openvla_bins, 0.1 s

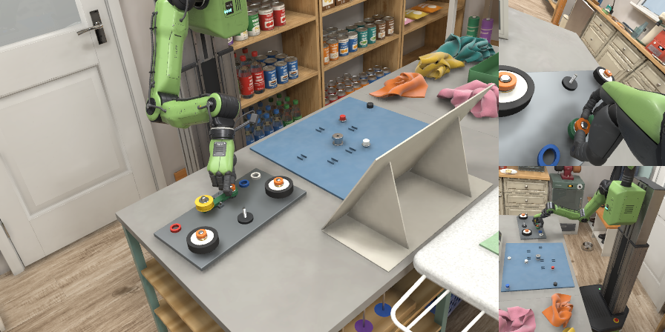R -50 65 1259, 12 83 54, -18 55 -81, 10, tips 18 29 107, 20 63 108, 7 45 63, -10 43 56. Base. Camera 760, -12 -83 -54

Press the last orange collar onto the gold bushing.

128 128 128 128 128 128 0 128 128 128 128 128 128 128 128 128 128 128 128 128 128 128
